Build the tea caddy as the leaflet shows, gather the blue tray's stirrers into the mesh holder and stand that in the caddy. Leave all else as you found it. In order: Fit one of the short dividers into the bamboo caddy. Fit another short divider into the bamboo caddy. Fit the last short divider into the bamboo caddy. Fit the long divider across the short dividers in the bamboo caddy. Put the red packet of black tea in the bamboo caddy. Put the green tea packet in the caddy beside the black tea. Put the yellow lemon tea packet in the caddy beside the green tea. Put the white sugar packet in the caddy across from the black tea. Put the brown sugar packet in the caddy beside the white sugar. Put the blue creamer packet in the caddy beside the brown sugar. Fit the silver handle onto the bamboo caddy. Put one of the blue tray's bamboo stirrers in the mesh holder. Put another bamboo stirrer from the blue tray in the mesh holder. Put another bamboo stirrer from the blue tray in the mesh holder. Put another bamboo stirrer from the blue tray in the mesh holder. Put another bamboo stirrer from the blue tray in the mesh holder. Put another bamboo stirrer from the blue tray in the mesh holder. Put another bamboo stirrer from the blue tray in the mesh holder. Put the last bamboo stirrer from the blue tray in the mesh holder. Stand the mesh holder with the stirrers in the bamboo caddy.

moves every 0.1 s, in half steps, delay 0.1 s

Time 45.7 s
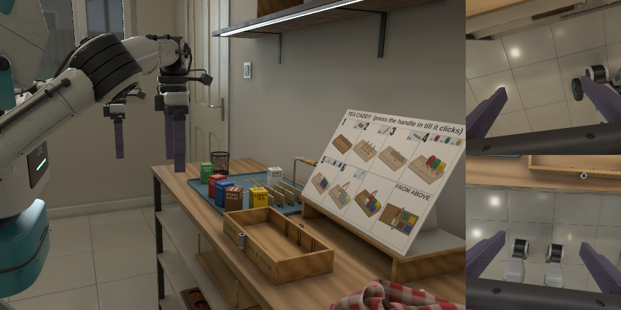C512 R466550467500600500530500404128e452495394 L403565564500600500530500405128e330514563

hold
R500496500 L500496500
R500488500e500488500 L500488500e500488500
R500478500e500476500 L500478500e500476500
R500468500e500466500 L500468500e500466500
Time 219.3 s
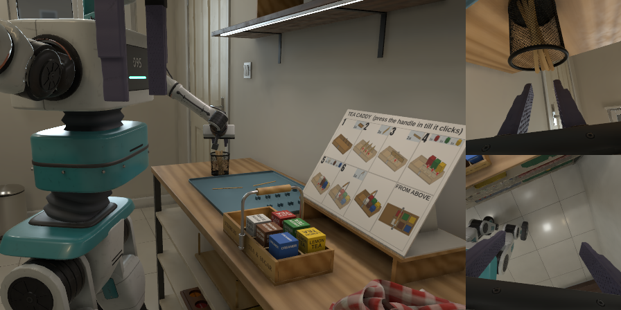C512 R472504365500600500488500401128e416471327 L489570654502552585400500503036e421495598

L508432473475524502500e418498485
L515438457475526502500e437504484
L524456441476524504500e466500492
L533474430476524507500e492498498
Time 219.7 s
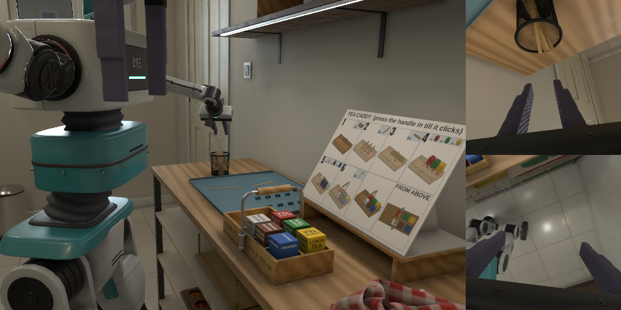C512 R471504365500600500488500401128e417471327 L491557648514565574402500518036e408495595

L537492425475524509500e507500503
L541506425475522509500e522500507
L545520427477522508500e534504508
L549528429478524510500
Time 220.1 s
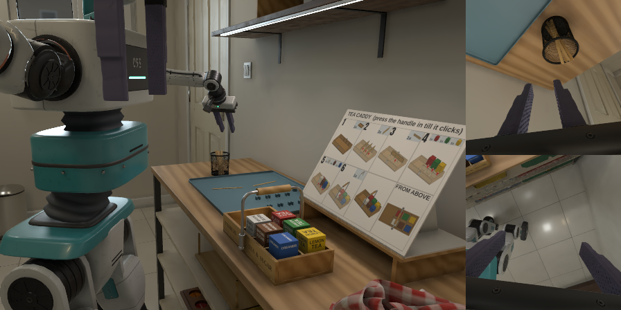C512 R471504365500600500488500401128e416471327 L500554629522580555407500538036e411496596

L548534435476524511500
L547538438477522513500
L547544440477524513500
L546548446478524514500
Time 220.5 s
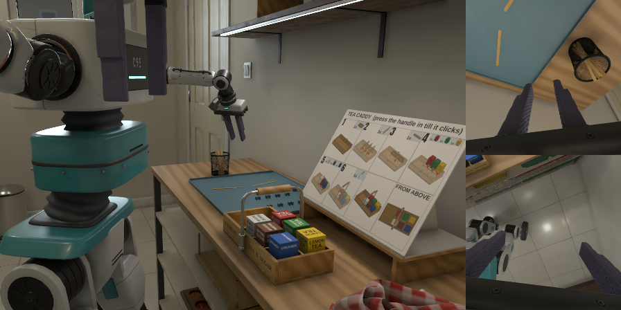C512 R471504365500600500488500401128e416471327 L509561616523589539414500552036e419495598

L542552451479522516500
L538558453479524516500
L534564461479524516500
L528570467482522517500
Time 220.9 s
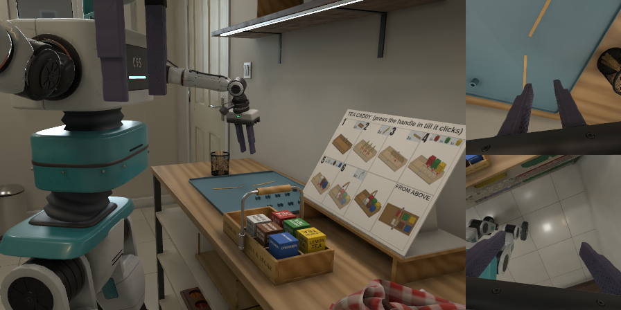C512 R471504365500600500488500401128e416471327 L519573605517597519425500567036e434495599

L521574474483522518500
L514572481485522517500
L507558488487518513500
L499540496492512510500
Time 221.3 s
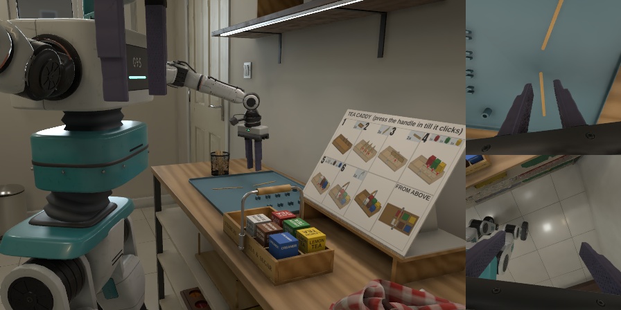C512 R472504365500600500488500401128e416471327 L524589599505600504438500579036e450496596

L499520498496506505500
hold
hold
hold
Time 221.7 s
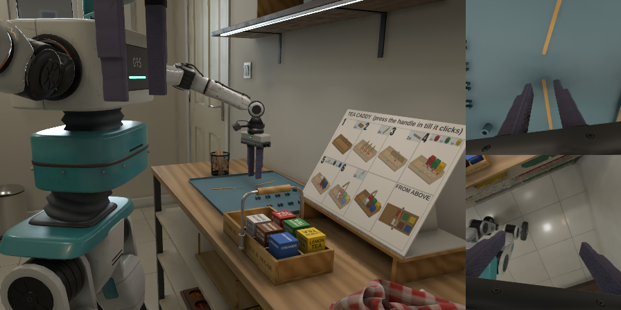C512 R471504365500600500488500401128e416471327 L524595598500600500443500582036e455498595

hold
L501516502500500500484
L501534502
L498540501
L500536500
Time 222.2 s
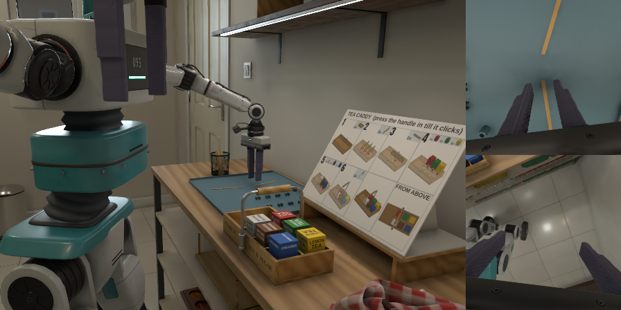C512 R471504365500600500488500401128e416471327 L524598598500600500443500582036e456499594

L500526500
L500514500
hold
hold
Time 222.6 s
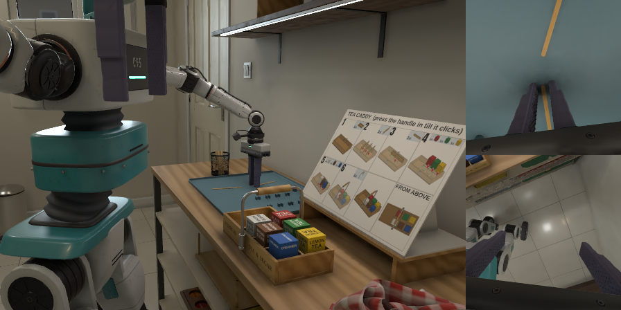C512 R471504365500600500488500401128e416471327 L524604598500600500443500582020e459500593

L500502500500500500480
hold
hold
hold
hold
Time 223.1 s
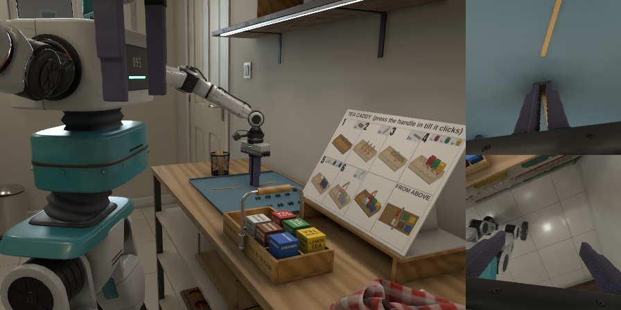C512 R471504365500600500488500401128e416471327 L524604599500600500443500582006e459500593

hold
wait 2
L500484500
L500464500
L500446500500498500500
